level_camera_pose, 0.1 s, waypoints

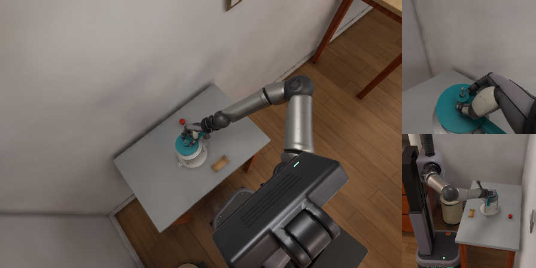R -170 932 310, -43 71 -56, -80 -1 60, 14, tips 14 20 104, 13 54 105, 5 38 53, -9 36 47. Base. Camera 1113, -11 93 34, 99 11 0
R458733327457571444420499560014t500500500i500500500m500500500r500500500 B500500500

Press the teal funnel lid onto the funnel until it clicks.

R458731327457572445420499560000t501512498i502488496
